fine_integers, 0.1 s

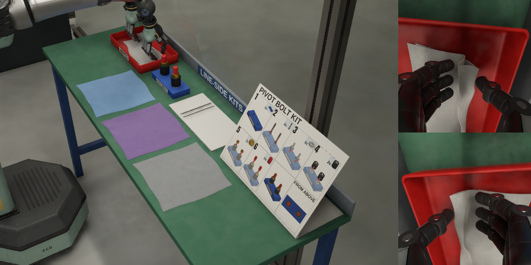R 705 -116 41, 18 1 -98, -98 2 -18, 30, tips 0 -25 145, 23 23 147, 0 23 147, -23 23 147. L 712 69 41, 16 0 -99, 99 -1 16, 30, tips 0 25 145, 23 -23 146, 0 -23 146, -23 -23 147. Base. Camera -166 -1887 1224, 40 65 -64, 85 -52 0
70513,-11563,4140,-21006,21478,-1812,2980,0,-2469,14502,2303,2292,14661,0,2281,14675,-2303,2269,14685,71236,6944,4064,21449,21250,1746,3038,0,2463,14503,2303,-2303,14638,0,-2345,14628,-2303,-2276,14658,0,0,0

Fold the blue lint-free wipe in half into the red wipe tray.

71124,-11606,4235,-20998,21482,-1822,2969,0,-2512,14533,2303,2264,14697,0,2284,14678,-2303,2239,14692,71817,6927,4159,21440,21248,1756,3051,0,2473,14465,2303,-2316,14632,0,-2317,14606,-2303,-2288,14653,-6,1,1
